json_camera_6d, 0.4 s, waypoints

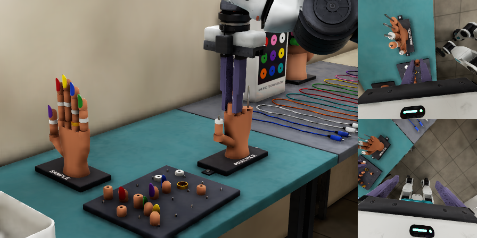R 441 -182 1166, 0 95 33, 100 3 -8, 128. L 115 -29 1245, 0 95 32, 74 22 -64, 17. Camera 553, 0 -95 -32
{"right": {"position": [0.441, -0.182, 1.166], "rotation": [0.089, -0.324, 0.942, 0.996, 0.031, -0.083], "gripper": 0.128}, "left": {"position": [0.115, -0.029, 1.245], "rotation": [0.674, -0.233, 0.701, 0.739, 0.217, -0.638], "gripper": 0.017}}

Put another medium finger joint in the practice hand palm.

{"right": {"position": [0.441, -0.182, 1.166], "rotation": [0.089, -0.324, 0.942, 0.996, 0.032, -0.083], "gripper": 0.128}, "left": {"position": [0.134, -0.131, 1.317], "rotation": [0.675, -0.236, 0.699, 0.737, 0.218, -0.639], "gripper": 0.000}}
